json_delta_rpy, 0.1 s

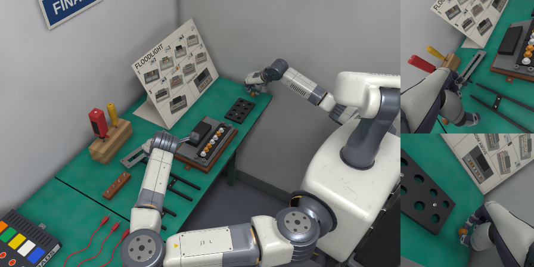R 629 -471 24, 5 -26 -97, 98 19 0, 3, tips 15 33 124, 16 58 125, 7 44 70, -10 40 61, -21 39 56. L 579 167 142, 0 0 -100, -91 42 0, 44, tips 15 -6 124, 15 -87 125, 6 -43 75, -10 -40 66, -21 -39 59. Base. Camera -15 653 1068, 45 -52 -72, -75 -66 0

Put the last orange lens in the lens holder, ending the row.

{"right": {"position": {"x": 0.0, "y": 0.0, "z": 1.0}, "grip": 0.00, "middle": {"middle_x": 0.0, "middle_y": 0.1, "middle_z": -1.0}, "little": {"little_x": 0.4, "little_y": 0.6, "little_z": -1.1}}}
